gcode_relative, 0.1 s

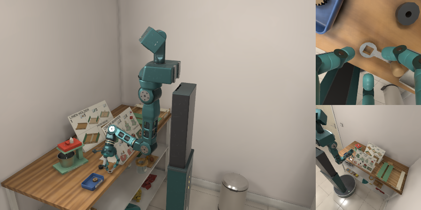R 350 21 896, 1 0 -100, -5 -100 0, 45, tips 0 -31 152, 26 15 152, -27 16 152. Base. Camera -343 1187 1861, 28 -89 -37, -95 -31 2

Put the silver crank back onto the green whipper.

G91 G1 X-0.1 Y-0.3 Z-8.7 A0.0 B0.0 C0.0 S45.5
